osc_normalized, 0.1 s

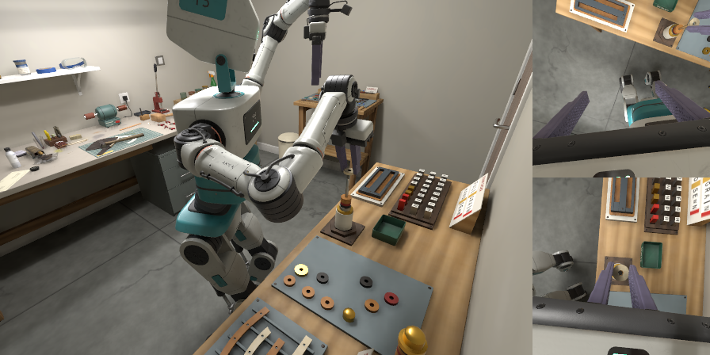R 457 -94 229, 19 32 -93, 86 -51 0, 29. L 337 160 439, 0 0 -100, 0 -100 0, 128. Base. Camera 389 -832 604, -22 85 -49, 97 22 -5

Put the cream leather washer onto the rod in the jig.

[0.001, 0.000, -0.014, 0.000, 0.000, 0.000, 0.99, 0.000, 0.000, 0.000, 0.000, 0.000, 0.000, -1.00, 0.000, 0.000, 0.000]
